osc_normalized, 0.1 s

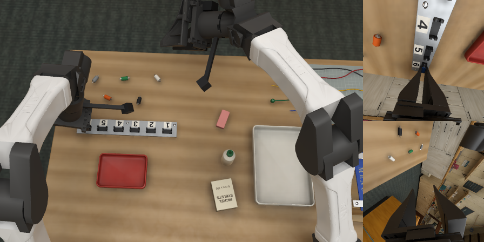R 560 7 162, 40 77 -50, -25 62 74, 46. L 431 237 21, 4 28 -96, -99 13 0, 10. Camera 80 35 889, 37 -5 -93, -10 -100 1

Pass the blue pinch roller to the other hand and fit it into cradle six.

[0.000, 0.000, 0.000, 0.000, 0.000, 0.000, -0.23, 0.000, 0.000, 0.000, 0.000, 0.000, 0.000, 0.31]
